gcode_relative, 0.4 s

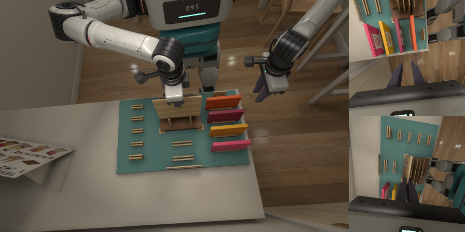R 456 -100 260, 0 1 -100, -100 6 0, 4. L 450 201 214, 1 0 -100, -100 6 -1, 29. Base. Camera 761 -97 888, -38 -3 -93, 12 99 -8

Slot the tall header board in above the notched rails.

T1 G91 G1 X-0.5 Y0.3 Z-1.5 A0.0 B0.0 C0.0 S0.0
